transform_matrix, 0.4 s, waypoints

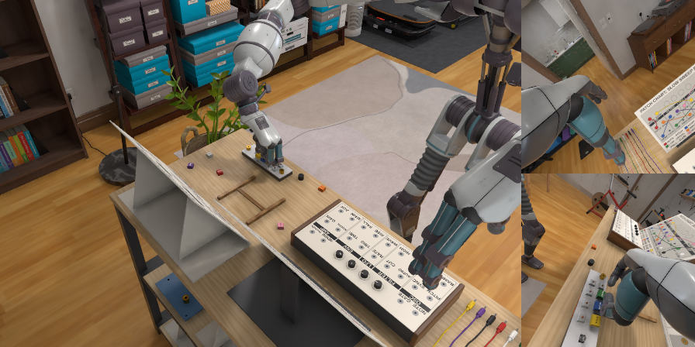R 621 -243 50, 0 0 -100, -4 100 0, 6, tips 24 39 133, 26 77 136, 9 54 92. L 771 487 483, 0 0 -100, -100 0 0, 119, tips 22 14 152, 30 -130 154, 6 -130 154. Base. Camera 1186 669 936, -38 -65 -66, -86 52 -1
right matrix: -0.999 -0.044 0.000 0.621 -0.044 0.999 0.000 -0.243 0.000 0.000 -1.000 0.050; gripper: 0.006; thumb: 0.024 0.039 0.133; index: 0.026 0.077 0.136; middle: 0.009 0.054 0.092
left matrix: -0.001 -1.000 0.000 0.771 -1.000 0.001 -0.001 0.487 0.001 0.000 -1.000 0.483; gripper: 0.119; thumb: 0.022 0.014 0.152; index: 0.030 -0.130 0.154; middle: 0.006 -0.130 0.154
base: 0.000 0.000 0.000

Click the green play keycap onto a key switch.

right matrix: -0.999 -0.035 -0.001 0.612 -0.035 0.999 0.000 -0.230 0.001 0.000 -1.000 0.038; gripper: 0.007
